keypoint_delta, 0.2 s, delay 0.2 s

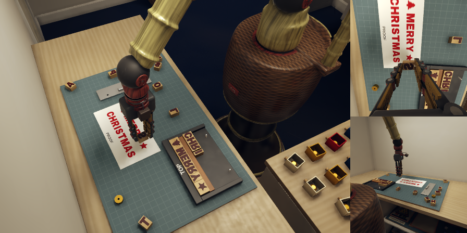R -106 786 518, -2 100 0, 84 1 54, 33. Base. Camera 887, 0 80 60, 100 0 0

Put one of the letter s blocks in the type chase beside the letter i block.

R608503470506500505501499495 B500500500
